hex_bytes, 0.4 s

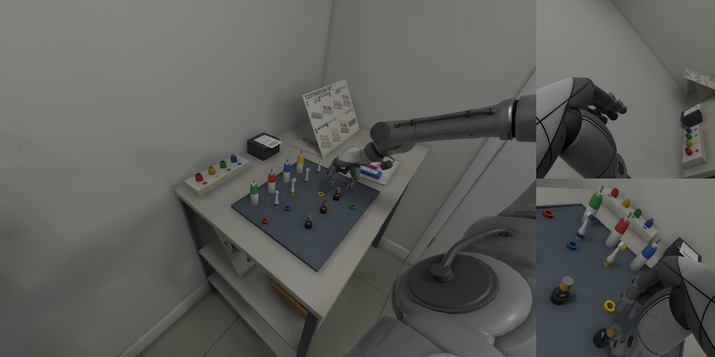R 252 475 589, -5 100 1, -87 -5 50, 26, tips 15 30 134, 26 72 136, 7 71 136, -11 44 71. L -461 180 223, 21 75 62, -29 66 -70, 104, tips 9 10 133, 25 -112 135, 6 -113 135, -11 -113 131. Base. Head -32 37. Camera 550, 0 61 80, 100 0 0

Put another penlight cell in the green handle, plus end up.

7FE7F68D0800800800C09800800800800800800800800800800800800800800800800800800000800800800800800800800800800800800800800800800800800
